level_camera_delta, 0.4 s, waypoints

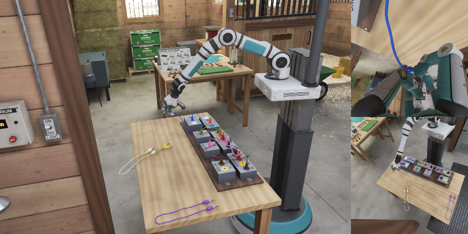R -98 740 1694, -38 88 29, -92 -37 -8, 26, tips 0 28 99, 26 -9 108, 13 12 147, -12 13 148, -26 -8 109. Base. Camera 891, -2 42 91, 100 5 0

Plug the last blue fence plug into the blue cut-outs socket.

R604446486517479455485t500500501i500500500m487497495r513497495l500500500 B500500500
